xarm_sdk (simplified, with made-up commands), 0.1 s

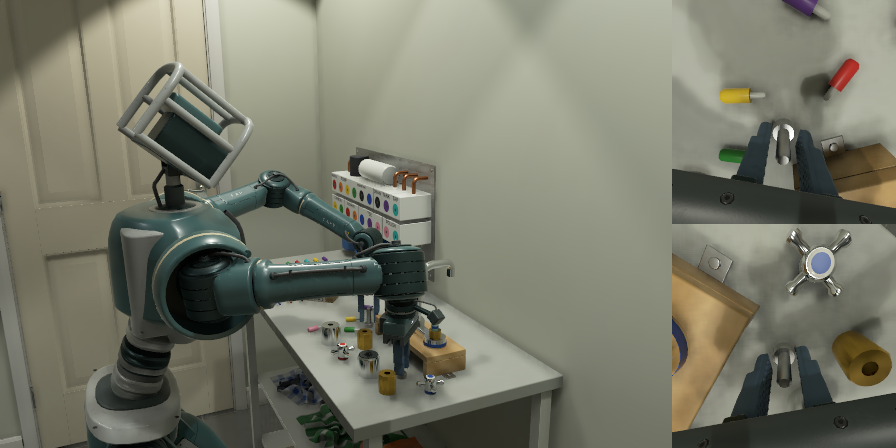R 464 -114 827, 0 -1 -100, -71 -71 0, 26. L 513 164 826, 0 0 -100, 87 -50 0, 26. Base. Camera -88 -1172 1444, 35 91 -24, 93 -37 -3
right.set_servo_cartesian([464.3, -113.5, 826.9, 179.8, -0.5, -44.8])
right.set_gripper_position(199)
left.set_servo_cartesian([512.8, 164.2, 826.2, -179.9, 0.2, 60.0])
left.set_gripper_position(199)
base.move(0.0, 0.0, 0.0)

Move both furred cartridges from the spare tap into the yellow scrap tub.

right.set_servo_cartesian([463.7, -112.7, 829.8, 179.8, -0.5, -44.8])
right.set_gripper_position(222)
left.set_servo_cartesian([512.0, 163.6, 830.2, -179.9, 0.2, 60.0])
left.set_gripper_position(222)
base.move(-0.2, 0.2, 0.0)
